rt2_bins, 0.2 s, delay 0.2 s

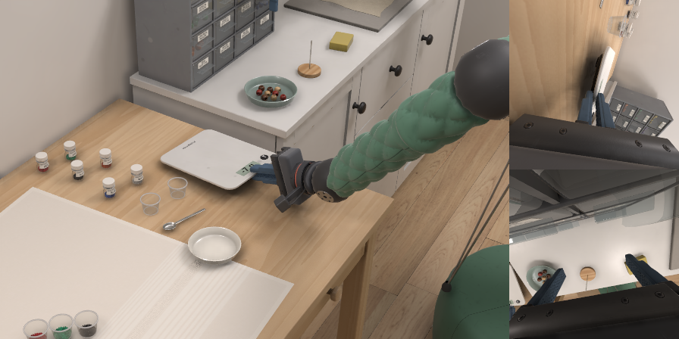R 775 131 960, 0 0 -100, 0 -100 0, 110. L 565 605 787, 92 -14 -36, 36 -5 93, 8. Camera -172 1881 1856, 41 -70 -58, -85 -52 3

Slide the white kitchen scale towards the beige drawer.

0 128 128 128 128 128 128 0 108 136 128 129 127 124 255
